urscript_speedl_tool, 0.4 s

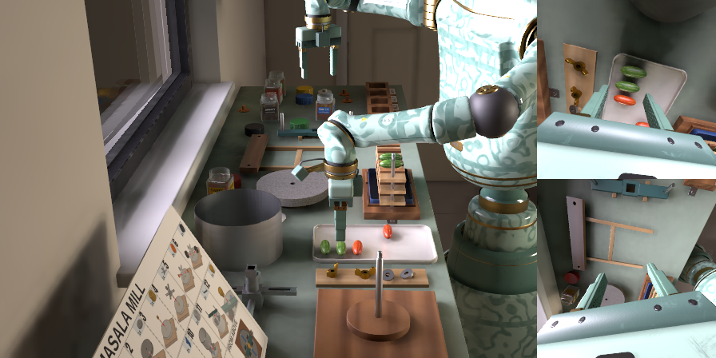R 115 524 1908, 0 100 -1, 96 0 29, 71. L 122 706 1359, -1 100 1, 6 -1 100, 61. Base. Camera 774, -2 40 92, 100 4 0

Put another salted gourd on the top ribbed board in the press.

speedl(in_tool([0.000, 0.000, 0.000, 0.00, 0.00, 0.00]), a=5) # right
rq_move(91) # right
speedl(in_tool([-0.006, 0.004, 0.029, 0.00, 0.00, 0.01]), a=5) # left
rq_move(113) # left
set_base([0.000, 0.000, 0.000])
